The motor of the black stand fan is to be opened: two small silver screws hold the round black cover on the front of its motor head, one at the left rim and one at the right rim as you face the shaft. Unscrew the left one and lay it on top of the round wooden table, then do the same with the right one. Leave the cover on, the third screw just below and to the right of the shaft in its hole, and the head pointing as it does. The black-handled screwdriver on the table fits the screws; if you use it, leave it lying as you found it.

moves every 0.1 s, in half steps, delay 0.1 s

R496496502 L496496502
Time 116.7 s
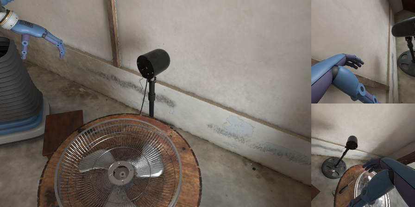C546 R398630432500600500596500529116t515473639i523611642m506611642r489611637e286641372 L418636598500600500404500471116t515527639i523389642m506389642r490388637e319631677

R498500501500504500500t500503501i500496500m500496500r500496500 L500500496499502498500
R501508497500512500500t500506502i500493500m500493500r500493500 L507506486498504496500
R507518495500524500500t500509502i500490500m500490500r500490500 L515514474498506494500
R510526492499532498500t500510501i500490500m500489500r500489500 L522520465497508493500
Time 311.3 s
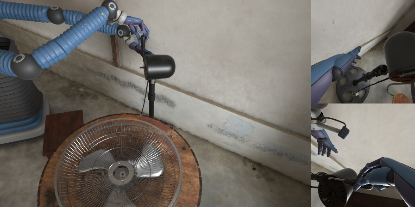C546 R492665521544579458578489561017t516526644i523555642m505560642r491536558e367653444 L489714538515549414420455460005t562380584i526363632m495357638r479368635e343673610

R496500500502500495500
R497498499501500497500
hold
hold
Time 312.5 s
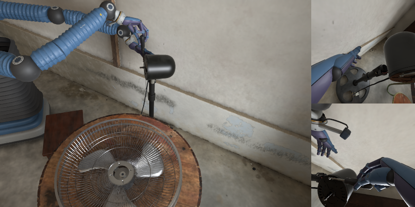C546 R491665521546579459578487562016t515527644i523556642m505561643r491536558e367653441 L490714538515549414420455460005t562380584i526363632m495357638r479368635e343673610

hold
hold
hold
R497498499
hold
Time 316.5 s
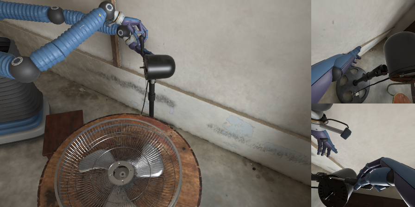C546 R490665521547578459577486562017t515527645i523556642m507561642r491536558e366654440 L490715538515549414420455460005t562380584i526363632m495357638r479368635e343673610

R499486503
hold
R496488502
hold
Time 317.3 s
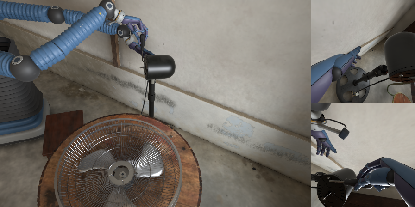C546 R490663521547578459577486562016t513527645i523555642m507562643r491536558e366653441 L490714538515549414420455460005t562380584i526363632m495357638r479368635e343673610

Rt503526497i499494498
hold
hold
R480498498502500490500e492506480
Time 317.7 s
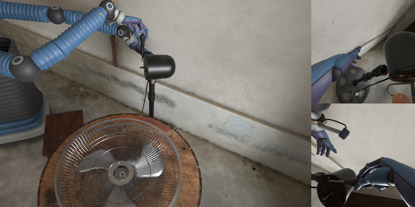C546 R491664521546578459577487562017t513527644i523555642m507562643r491536558e366653441 L490714538515549414420455460005t562380584i526363632m495357638r479368635e343673610

R461502494504498479500e480520452
R441508488507498465500e468540427
R428518488509498453500t503525498m498482492e458560414
R421530483516498444500e449578407 L492494501
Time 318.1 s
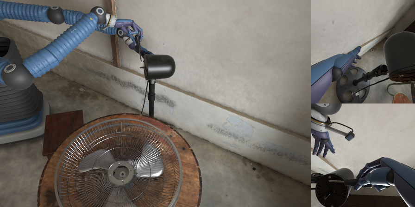C546 R483665519561570462573470562017t513527644i523555642m507562643r491536558e362656431 L490715538515549414420455460005t562380584i526363632m495357638r479368635e343673610

R421536476524498443500e444588411
R432540461541502448500e441590420
R447540450558506457500e443588435
R458544450567510464500e454586456 L491494504
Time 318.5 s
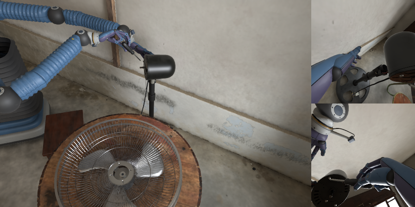C546 R469672513584548475554431549016t515527644i523556642m506561643r491536558e350672412 L490714538515549414420455460005t562380584i526363632m495357638r479368635e343673610

R462550461571516467500e473582481
R469558476570522469500e496582510
R470558491568528470500e512584534
R470556506568534472500e529586559
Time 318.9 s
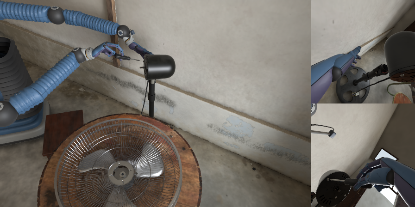C546 R462683507592537486537407501016t515527644i523556642m506561643r491536558e342689406 L489715538515549414420455460005t562380584i526363632m495357638r479368635e343674611

R472552516568538476500e543590584
R477546529566542481500e553592608
R483538542566546486500e556588626
R488522539567542494500
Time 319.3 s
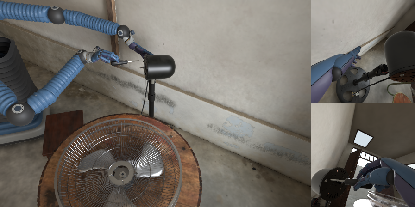C546 R456693510593530477515415449016t515527644i523556642m506561643r491536558e350706420 L489715538515549414420455460005t562380584i526363632m495357638r479368635e343674611

R492506534569534504500e530588624 L492492501
R495498519574524511500e511586601
R499498503577512514500e501570575
R501490493578506516500
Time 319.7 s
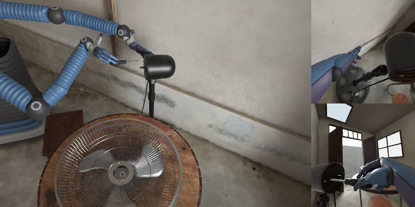C546 R455696515586545478502452412016t515527644i523556642m506561643r491536558e356722443 L490714538515549414420455460005t562380584i526363632m495357638r479368635e343673610

R501488493578504516500e487576579 L491494499
R501486493578504516500e480596610
R502492490575504514500e474602636
R502496490570504512500e475586649 L492496501
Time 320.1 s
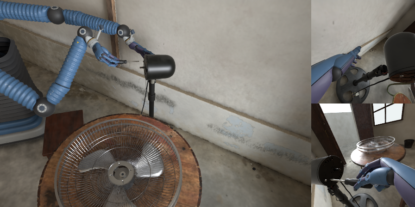C546 R455695515580559507502509400016t515527644i523556642m506561643r491536558e354738460 L490714538515549414420455460005t562380584i526363632m495357638r479368635e343673610

R502494490565504512500e477564659
R502492490561504512500i499493497m500483492e479542669
R503496492558504511500e481520679 L490494502
R503500492558504509500e483496684
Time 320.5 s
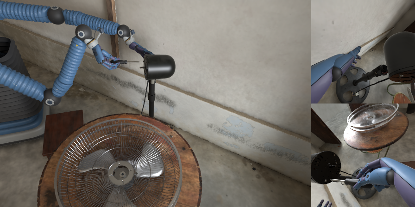C546 R456695514575556534498555416016t515527644i523556642m506561643r491536558e350751493 L490714538515549414420455460005t562380584i526363632m495357638r479368635e343673610

R504498494558504511500e487468689
R504496494558504511500e494434686
R503498497560506510500e498404678 L492492501
R506498498561506512500e502378663
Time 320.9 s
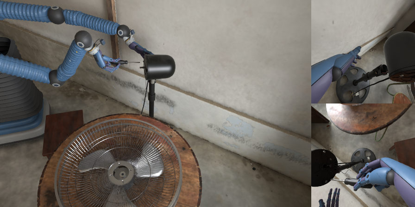C546 R457695513573541555491585449016t515527644i524556642m506561643r491536558e347745532 L489714538515549414420455460005t562380584i526363632m495357638r479368635e343673610

R507500497561504512500e510352641
R507500497558502511500e514344609
R507500501554502510500e517348577
R506498504542502508500e516378545
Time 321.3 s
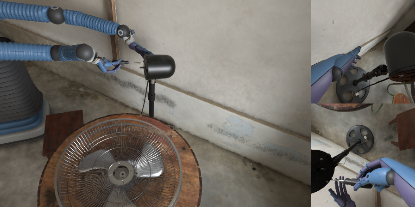C546 R458696512571518568483598492016t515527644i524556642m506561643r491536558e349716562 L489714538515549414420455460005t562380584i526363632m495357638r479368635e343673610

R506496504529502507500e513420521
R503496503515502505500
hold
Rt502519499i499495498m500485493
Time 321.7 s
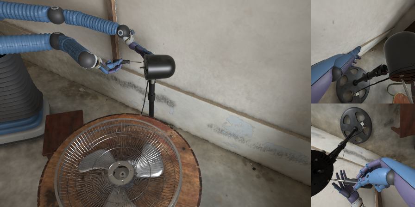C546 R460697514572508569479597511016t515527644i524556642m506561643r491536558e352697569 L489715538515549414420455460005t562380584i526363632m495357638r479368635e343673610

Rt502517499i499497499m500487494 L493494503
hold
Rt501517499i499496499
hold
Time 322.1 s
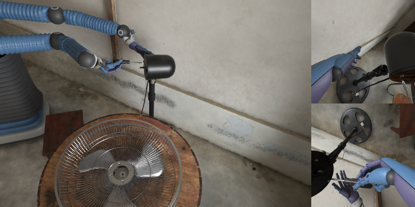C546 R460696513572508569479597511017t516527644i523556642m507561643r491536558e352697568 L490715538515549414420455460005t562380584i526363632m495357638r479368635e343673610

L492494501
hold
R499492503
R503486507 L492494501
R506484508
hold
R498494501
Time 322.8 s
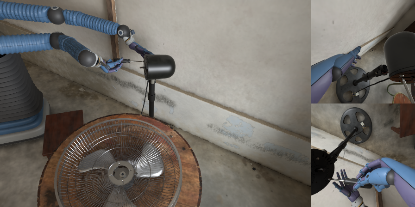C546 R461695514572508569479597510017t516527644i523556642m507561643r491536558e352696569 L490714538515549414420455460005t562380584i526363632m495357638r479368635e343673609

hold
hold
hold
R498496501
Rt499517499
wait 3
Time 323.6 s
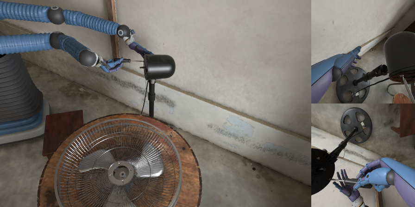C546 R461695514572508569479597510017t515527644i523556642m507562643r491536558e352696568 L490715538515549414420455460005t562380584i526363632m495357638r479368635e343673610

hold
R499496503
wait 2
Rt501517499m499486494
R501492502491500499500
R500492504476500495500
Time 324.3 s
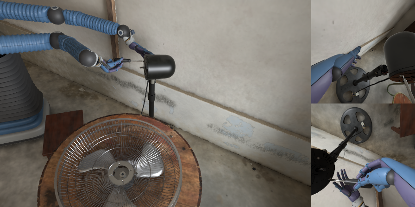C546 R461695514572508569479597510017t514527644i523556642m507562643r491536558e352696569 L490714538515549414420455460005t562380584i526363632m495357638r479368635e343673609

R498490505465498493500t502518499i499495498
R499492507460498493500t502521499i499494498m500484493
R500490506460498493500t502524498i499492497m500483492
R499492507462498492500t502526498
